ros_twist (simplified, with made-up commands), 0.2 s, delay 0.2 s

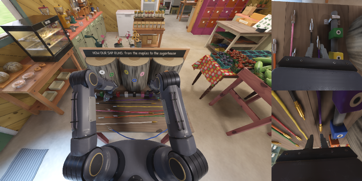R 550 -254 45, -6 -50 -87, 99 -11 0, 23. L 551 297 47, 3 50 -86, 100 -7 0, 23. Base. Head 0 50. Camera 51 0 773, 64 0 -77, 0 -100 0

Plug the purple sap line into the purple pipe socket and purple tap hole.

right_twist: {linear: {x: 0.020, y: 0.015, z: -0.038}, angular: {x: 0.00, y: 0.00, z: 0.03}}
right_gripper: {position: 0.023}
left_twist: {linear: {x: 0.012, y: 0.014, z: -0.039}, angular: {x: 0.00, y: 0.00, z: 0.19}}
left_gripper: {position: 0.023}
cmd_vel: {linear: {x: 0.000, y: 0.000}, angular: {z: 0.00}}
head: {pan: 0.00, tilt: 0.00}
